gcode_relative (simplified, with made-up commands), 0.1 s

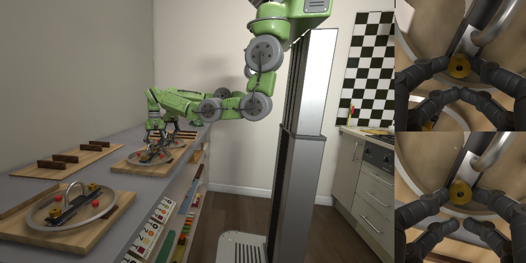R 556 -179 60, 0 0 -100, 88 48 0, 18, tips 18 -17 146, 18 18 147, -18 10 144, -18 -9 144. L 550 64 58, 0 0 -100, 89 46 0, 18, tips 19 15 146, 18 -18 146, -18 -6 142, -18 6 142. Base. Camera 161 905 344, 20 -96 -22, -98 -21 3

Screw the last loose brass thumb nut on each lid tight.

T1 G91 G1 X0.0 Y0.0 Z0.0 A0.0 B0.1 C-1.0 S1.6
T1 M100 (index) 0.0 1.2 1.7
T1 M100 (middle) 0.0 1.9 1.9
T1 M100 (ring) 0.0 -2.6 2.4
T2 G91 G1 X-0.8 Y0.5 Z0.3 A0.1 B0.1 C-1.4 S1.9
T2 M100 (thumb) 0.1 -1.4 -1.3
T2 M100 (index) 0.0 1.2 -0.7
